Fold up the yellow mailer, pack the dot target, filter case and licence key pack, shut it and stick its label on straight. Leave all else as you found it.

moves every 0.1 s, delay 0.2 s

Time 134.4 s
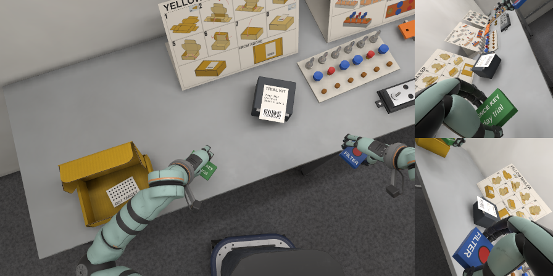C574 R598732305496600504430495571051t513508605i517571605m504572605e676695249 L493731296502600504442505419040t513487604i518434606m503434605e429722229

B494544518
B493551521
B492557523
B491561525
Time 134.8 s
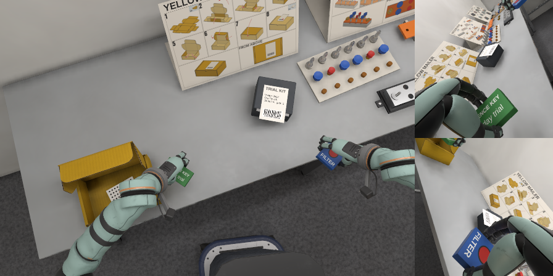C574 R575731303497600503426495567051t513508605i517571605m504572605e655695252 L471731290503600504446505416040t513487604i518434606m503434605e409722218

B491564526
B491565527
B491564527
B491562526
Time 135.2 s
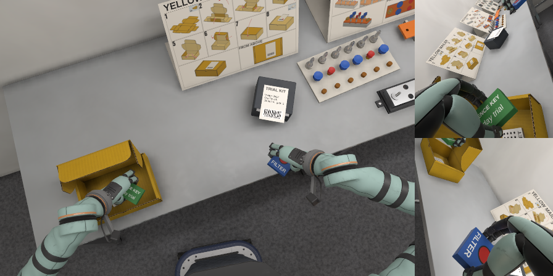C574 R540731298496600503421495561051t513508605i517571605m504572605e623695253 L437731276502600505453505412040t513487604i518434606m503434605e380722200

B492557523
B493552521
B494544518
R503499500500500501500 B495535514
